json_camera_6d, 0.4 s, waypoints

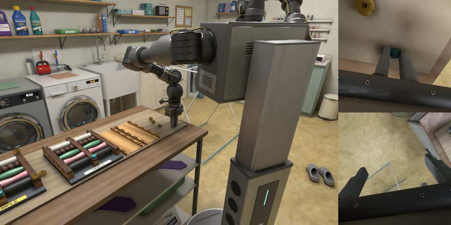R 378 -344 1122, -1 92 40, -93 13 -34, 110. L 29 74 1222, -1 92 40, 66 -30 69, 18. Base. Camera 582, 1 -92 -40
{"right": {"position": [0.378, -0.344, 1.122], "rotation": [0.363, 0.377, -0.852, -0.932, 0.135, -0.337], "gripper": 0.110}, "left": {"position": [0.029, 0.074, 1.222], "rotation": [-0.747, -0.274, 0.606, 0.665, -0.296, 0.686], "gripper": 0.018}, "base": [0.000, 0.000, 0.000]}

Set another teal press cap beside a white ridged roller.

{"right": {"position": [0.378, -0.344, 1.122], "rotation": [0.363, 0.377, -0.852, -0.932, 0.134, -0.337], "gripper": 0.110}, "left": {"position": [0.029, 0.063, 1.217], "rotation": [-0.748, -0.274, 0.605, 0.664, -0.297, 0.686], "gripper": 0.000}, "base": [0.000, 0.000, 0.000]}
